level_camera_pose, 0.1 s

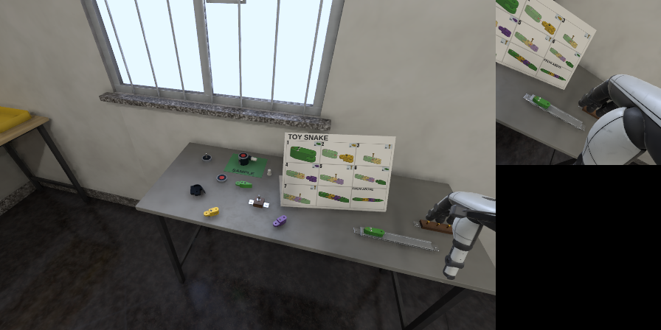R 477 511 335, 0 100 0, 36 0 93, 136, tips 21 -16 175, 30 148 177, 6 149 178, -18 150 173, -40 147 146. Base. Camera 748, 0 63 78, 100 0 0
R619628334500600500536500593136t500500500i500500500m500500500r500500500l500500500 B500500500

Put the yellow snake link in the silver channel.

R619633334500600500536500593136
